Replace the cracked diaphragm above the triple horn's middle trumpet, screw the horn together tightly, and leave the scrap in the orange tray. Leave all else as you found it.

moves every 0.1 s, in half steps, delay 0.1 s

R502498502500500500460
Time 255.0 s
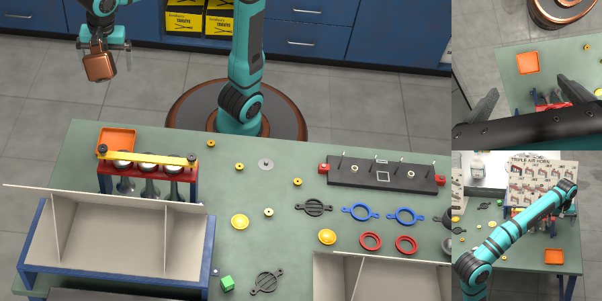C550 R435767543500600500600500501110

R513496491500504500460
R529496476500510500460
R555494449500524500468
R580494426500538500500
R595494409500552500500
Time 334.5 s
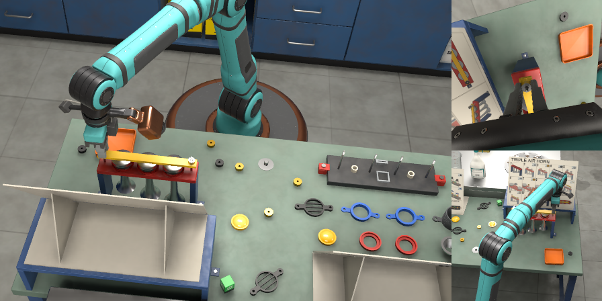C550 R437792489500600500508500600017

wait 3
R502482502
R502468502
R502452502
R506448508
R516456531
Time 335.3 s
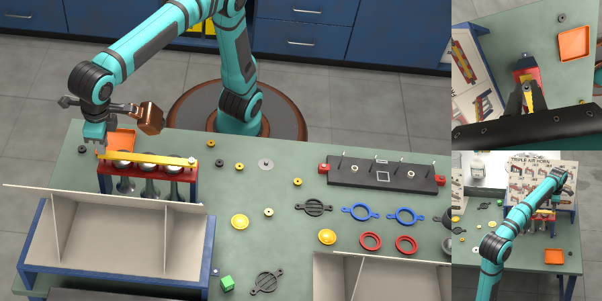C550 R437787489500600500508500600017

R531470560
R547496589
R554520605
R556548605
R553568601
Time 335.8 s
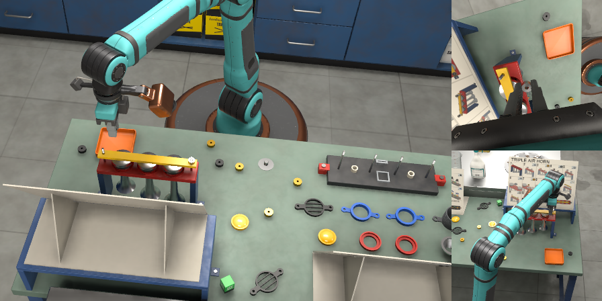C550 R444785503500600500508500600017

R547588589
R540602578
R535612564
R529620554
R524624541
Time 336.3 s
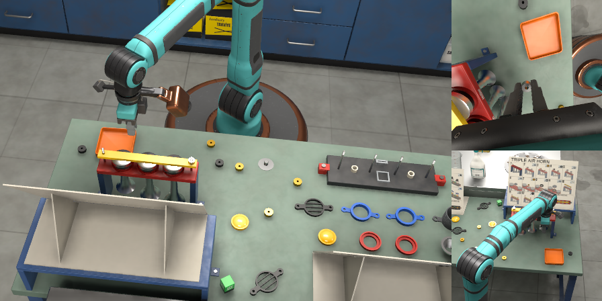C550 R453805520500600500508500600017

R518628533
R513626525
R509620517
R507598510
R504576506
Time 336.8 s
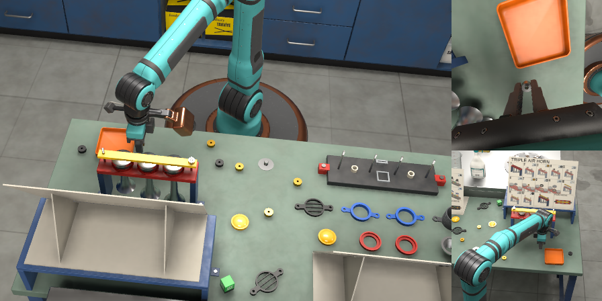C550 R456831525500600500508500600017

R504546504
R502526504
R502508502
R502502502500500500514
hold
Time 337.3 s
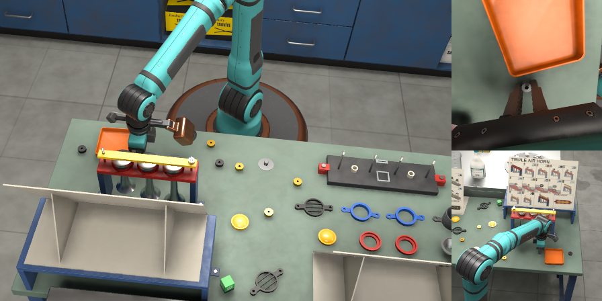C550 R456840526500600500508500600017

hold
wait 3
R502474500
R502448500
R506410496
R508386492
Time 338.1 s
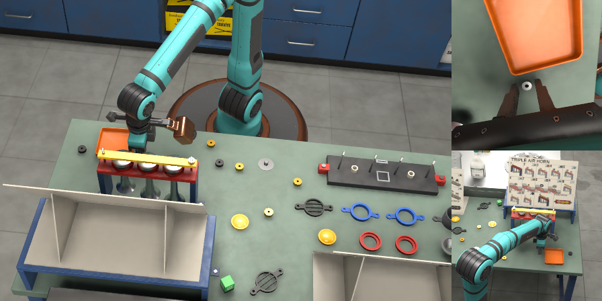C550 R456838526500600500508500600031

R515372487
R521366481
R529368474
R538370464
R547378452
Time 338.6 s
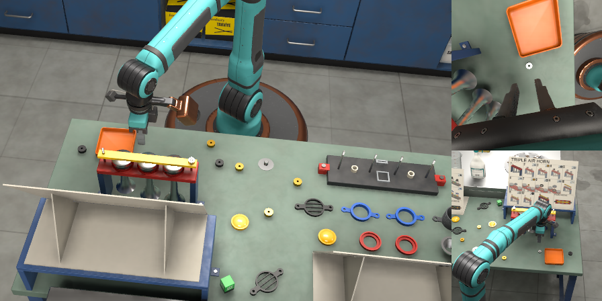C550 R459813523500600500508500600031

R553384445
R564396435498500500500
R570408428
R580424418
R585440410
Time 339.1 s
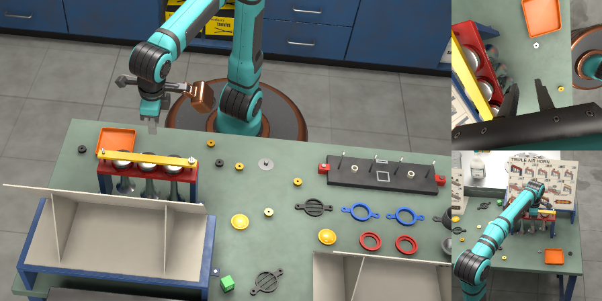C550 R470790511500600500508500600031

R591460405
R593478405
R589508409
R578532418
R555550443
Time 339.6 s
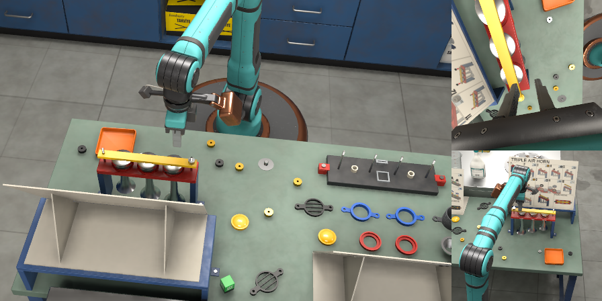C550 R488782492500600500508500600031

R534554468
R515542489
R506526498
R502510500
hold
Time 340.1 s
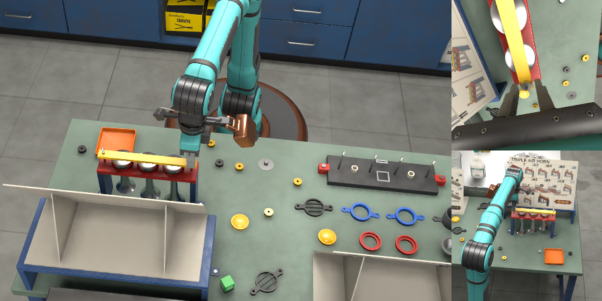C550 R495791484500600500508500600031

hold
R500498502500500500479
hold
hold
hold
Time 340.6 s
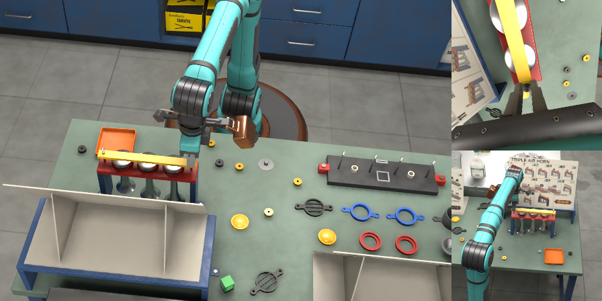C550 R495792484500600500508500600016

hold
R502498502500500500494
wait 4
R502482502
R502466502
R504452502
R510450503
R536458504
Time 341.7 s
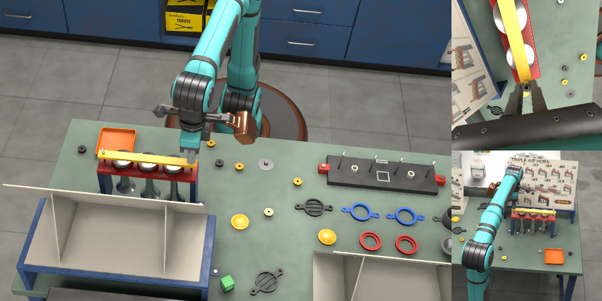C550 R495787484500600500508500600016

R566472508
R600496509
R618520510
R622548511
R614570510
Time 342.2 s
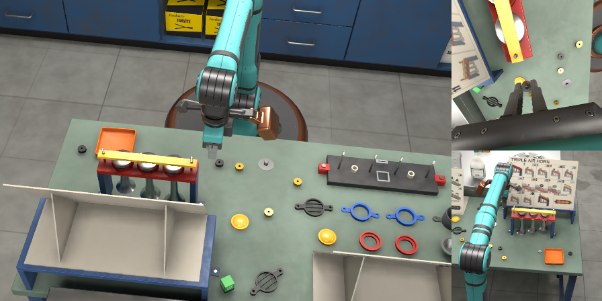C550 R511785485499600500508500600016

R602588509
R588602509
R574614506
R560622507
R546628504
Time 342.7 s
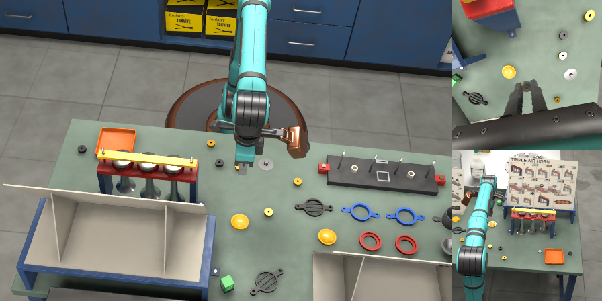C550 R530805487499600500508500600016

R536628506
R526626503
R518620505
R510602503
R504578502
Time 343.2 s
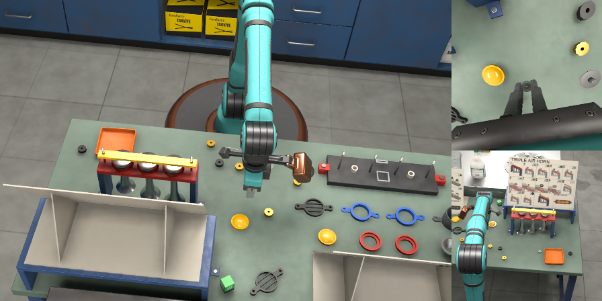C550 R537831487500600500508500600016

R502548502
R500526502
hold
R500502502500500500515
hold
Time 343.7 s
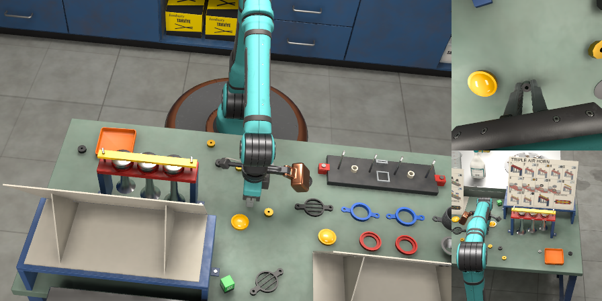C550 R537840487500600500508500600020

hold
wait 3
R500476502
R498450502500500500507
R492414502
R486388501
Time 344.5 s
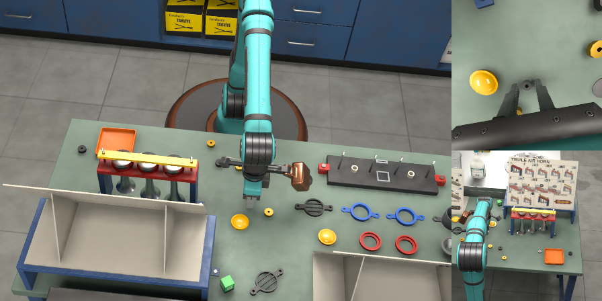C550 R537838487500600500508500600035

R476374501
R466368502
R452374501
R440378501
R428386500
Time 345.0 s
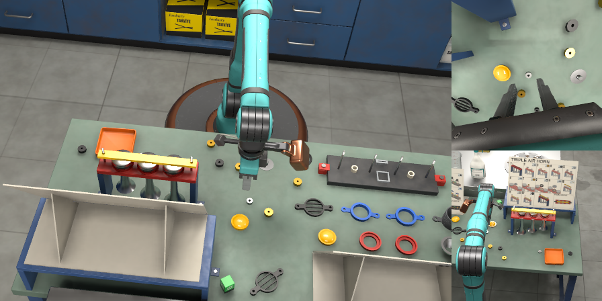C550 R532813487500600500508500600038

R416392502
R404402503
R394414502
R384428502
R378442499
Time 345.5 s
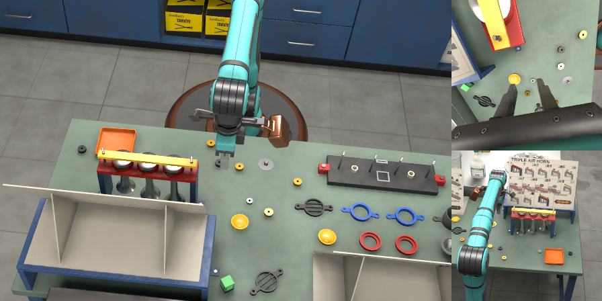C550 R515792487501600500508500600038

R372456501500500502500
R368468501
R366484503
R366502501
R374524501
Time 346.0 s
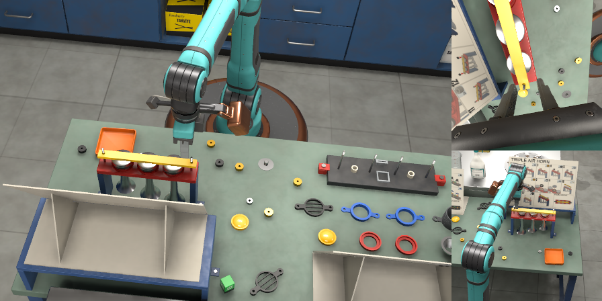C550 R489783487501600500508500600038

R388540500
R420550502
R450552501
R480540503
R494524502
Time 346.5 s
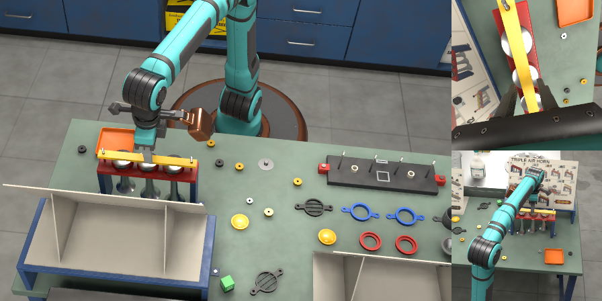C550 R467790486501600500508500600038

hold
hold
R502500502
R502500502500500500475
R502498502
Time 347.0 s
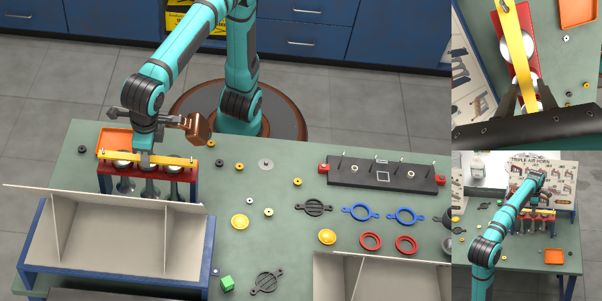C550 R466794486500600500508500600038

hold
hold
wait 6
R504480502
R504464502
R504448502
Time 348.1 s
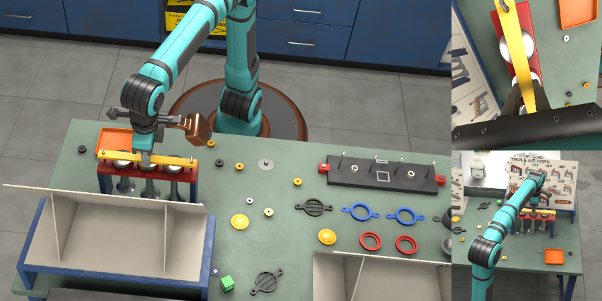C550 R466794486500600500508500600023

R504442502
R520446507
R541452516
R577470528
R604488540
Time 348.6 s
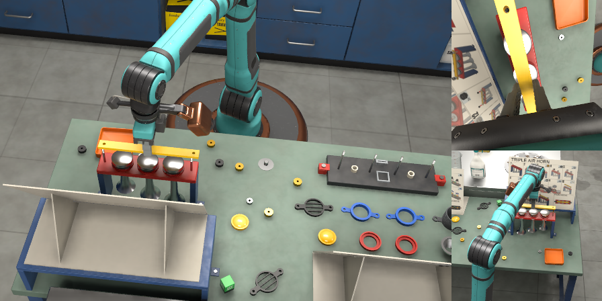C550 R469784487500600500508500600023

R624510545
R628530545
R624550543
R618566542
R608582540
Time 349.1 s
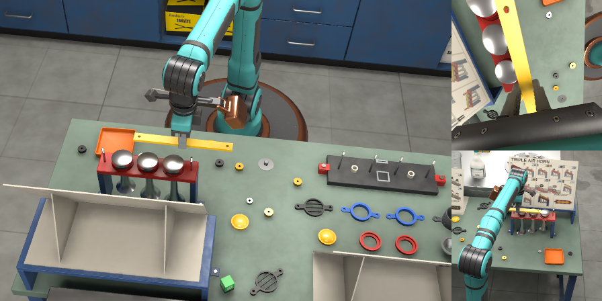C550 R492786495499600500508500600023

R598594535
R582606530
R571616526
R557624521
R545630516
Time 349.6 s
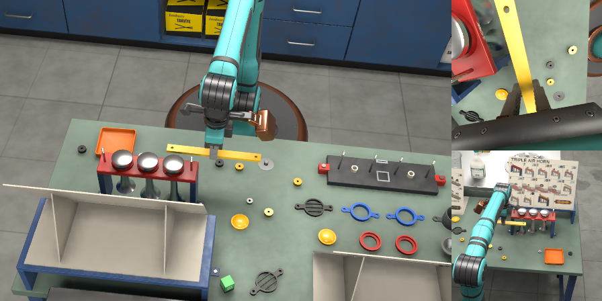C550 R511806502499600500508500600023

R531630514
R521624511
R514604507
R508580504
R504550502
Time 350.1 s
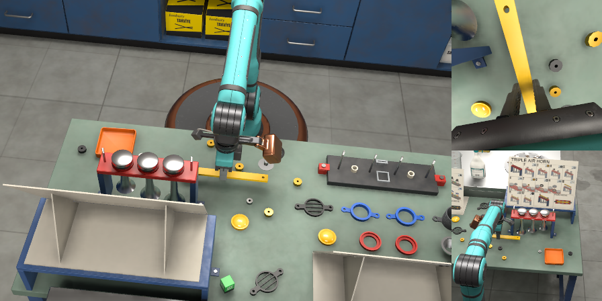C550 R518833505500600500508500600023

R502526504
R500508502
R500500502500500500514
hold
R500498502
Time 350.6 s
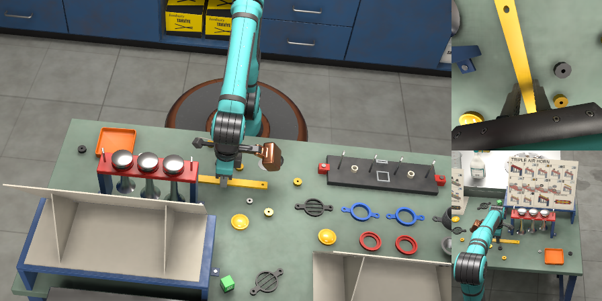C550 R518840505500600500508500600027

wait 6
R498498502
hold
hold
hold
hold
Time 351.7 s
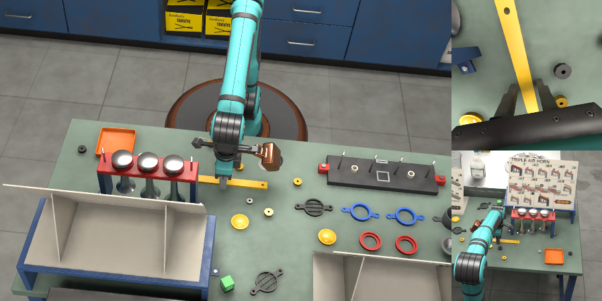C550 R518840505500600500508500600037

R500476500
R500448500498500500533
R496410500
R490384497
R482370495
R474364493
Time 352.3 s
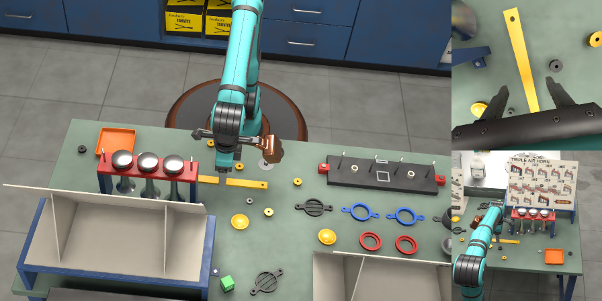C550 R517829505500600499508501600070

R464364490
R455366488
R443374481
R431382476
R417392472
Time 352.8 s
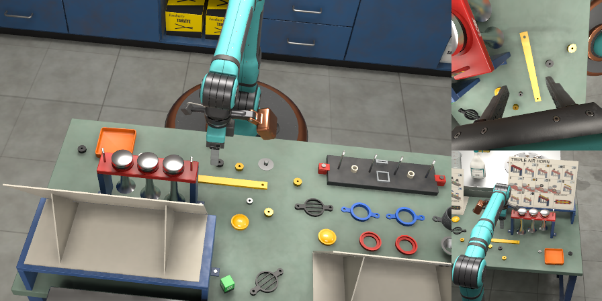C550 R510801502500600499508501600070

R404406469
R390424464
R380446460
R372474457
R372504457
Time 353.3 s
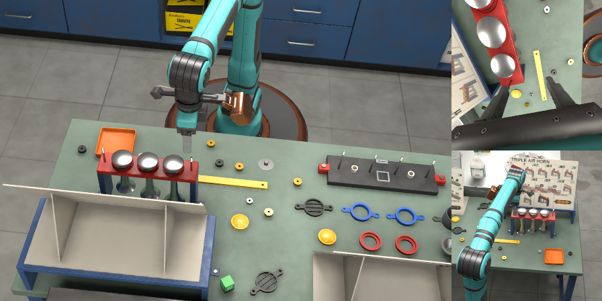C550 R490783495501600499508501600070

R384538462
R406564469
R437574481
R464570490
R486546497500500502500
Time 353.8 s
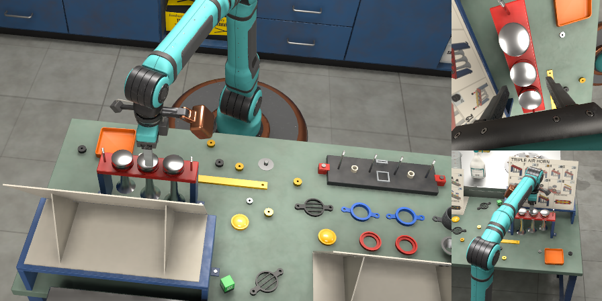C550 R468790487501600500508500600070

R496526500
hold
R502502502
hold
R502498502500500500478
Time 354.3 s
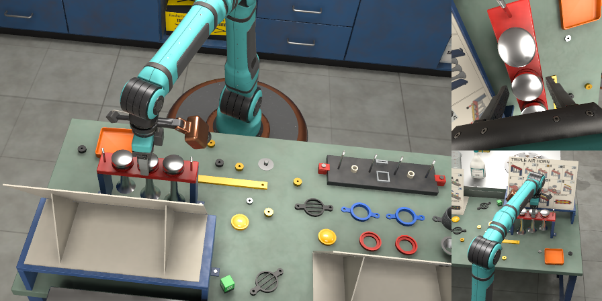C550 R466797486500600500508500600070

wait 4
R502498502500500500493
hold
hold
hold
R504498502
hold
hold
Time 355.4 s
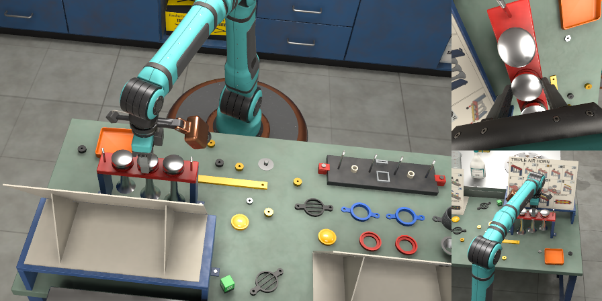C550 R466797486500600500508500600055

R504480502
R504464506
R505454526
R507462554
R509486591
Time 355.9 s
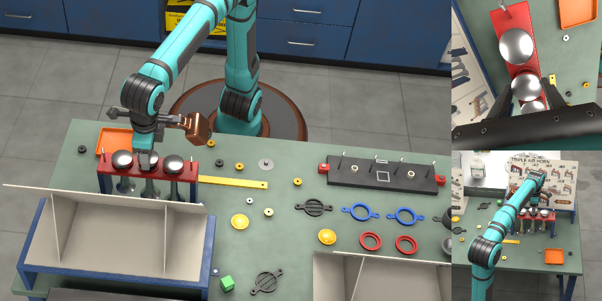C550 R466793487500600500508500600055

R512514617
R511546625
R512572619
R511594603
R509610589
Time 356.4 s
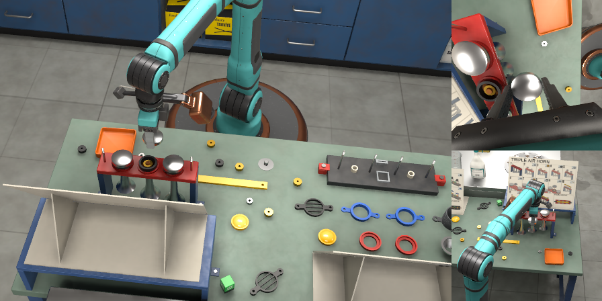C550 R468797508500600499508501600055

R508622571
R507628556
R504630540
R505626526
R503608516
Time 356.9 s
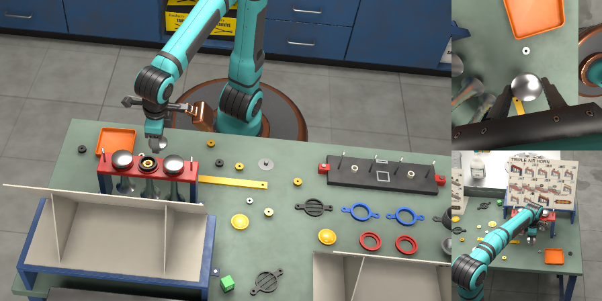C550 R469822523500600500508500600055

R504584508
R502552506
R502526502
R500510502
R502502502500500500516
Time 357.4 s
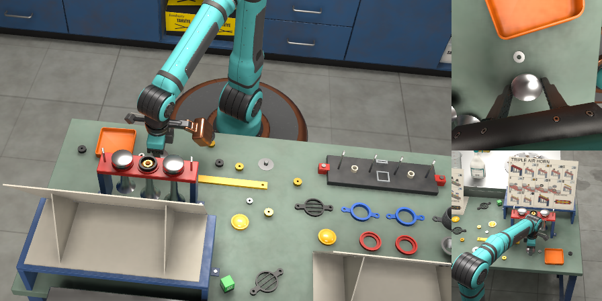C550 R469840525500600500508500600055

R502498502
hold
hold
hold
hold
R500476500
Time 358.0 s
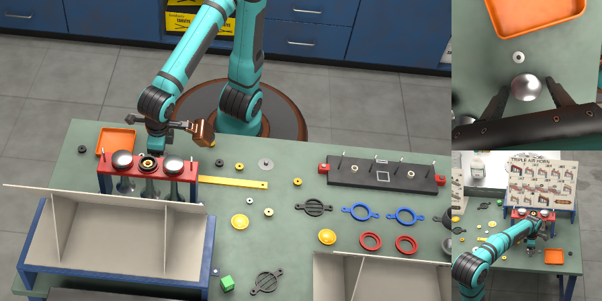C550 R469840525500600500508500600071

R500452500500500500491
R500416496
R500392492
R499376482
R499370472
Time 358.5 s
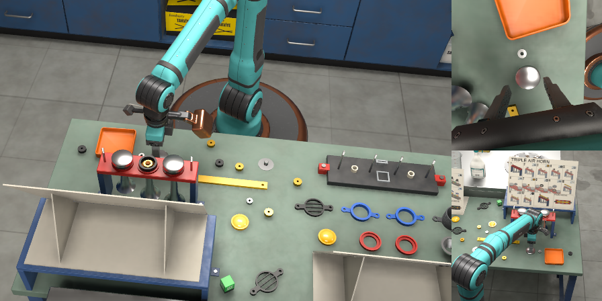C550 R469827524500600500508500600062

R498374460
R497378448
R496388432
R494398418
R493416401
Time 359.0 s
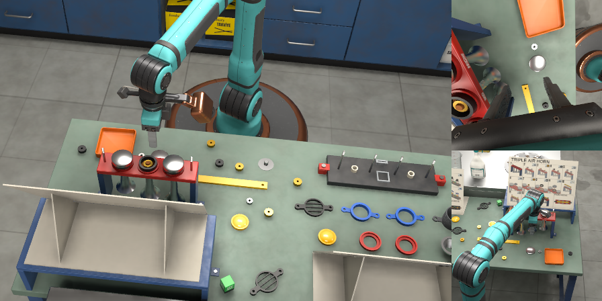C550 R468802514500600500508500600062

R492436389
R492468383
R492498389
R496526416
R497538450
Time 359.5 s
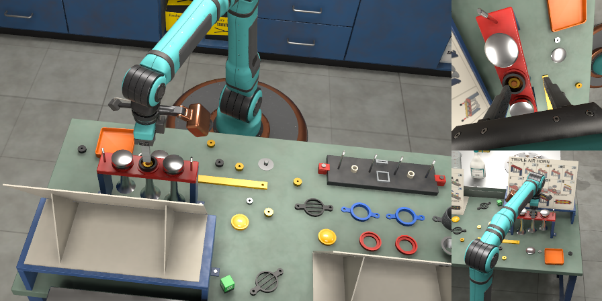C550 R467793491500600501508499600062

R501532478
R502520494
hold
hold
hold
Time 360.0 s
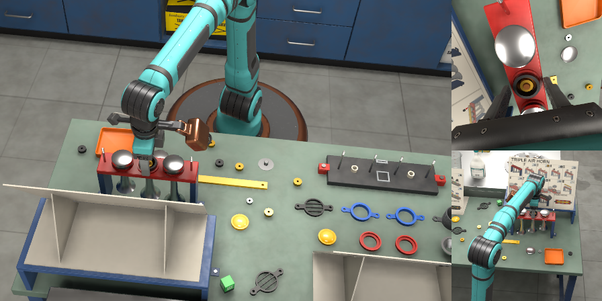C550 R466799486500600500508500600062

R502498502498500502479
hold
hold
R502496502500500500500
hold
R502498502500500500493
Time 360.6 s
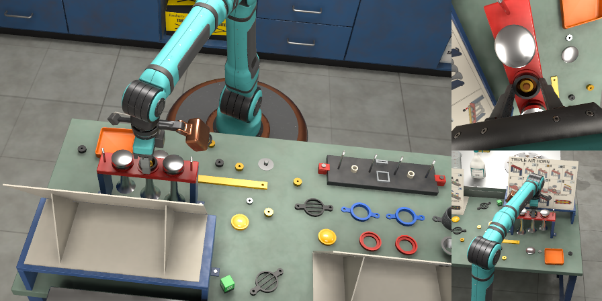C550 R466799486500600499508501600047

R502498502500500500500
R502498502500500500504
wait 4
R502480502
R504464504
R511454519
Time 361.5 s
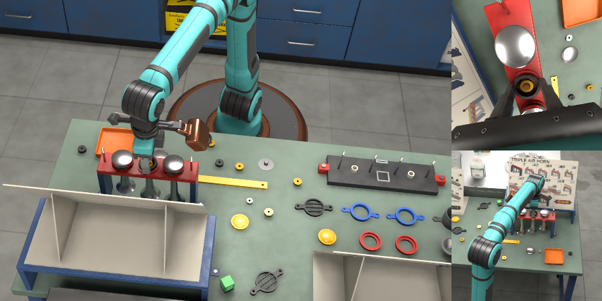C550 R466799486500600500508500600047

R522458537
R538476568
R553492591
R562516607
R564534610
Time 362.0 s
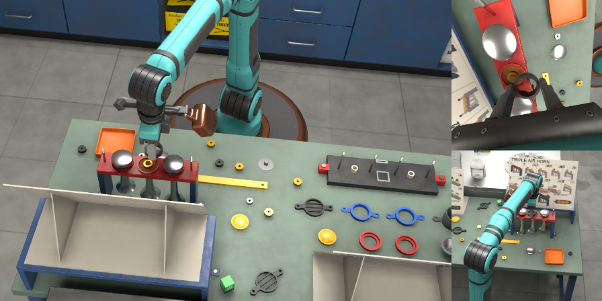C550 R471792495500600500508500600047

R561558603
R555574595
R548590585
R542600574
R535610560
